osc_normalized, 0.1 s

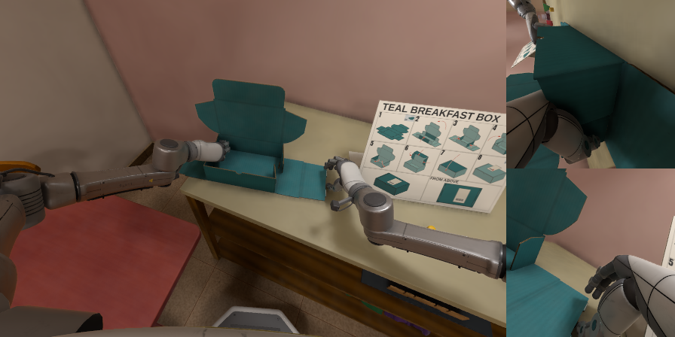R 602 -223 29, 47 21 -86, 88 0 48, 45, tips 14 21 134, 25 82 135, 7 82 136, -12 83 131. L 704 177 29, 83 0 -55, 6 100 8, 0, tips 18 -45 132, 23 -58 135, 5 -58 134, -12 -57 130. Base. Head 4 52. Camera 125 3 663, 61 4 -79, 7 -100 0

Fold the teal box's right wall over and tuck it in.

[0.003, 0.029, 0.010, 0.017, -0.002, -0.003, 0.13, 0.000, 0.000, 0.000, 0.000, 0.000, 0.000, 0.000, 0.000, 0.000, 0.000, 0.000, 0.000, 0.000, -0.002, -0.002, 0.000, 0.000, 0.000, 1.00, 0.000, 0.000, 0.000, 0.000, 0.000, 0.000, 0.000, 0.000, 0.000, 0.000, 0.000, 0.000, 0.000, 0.000, 0.000, 0.000, 0.000]
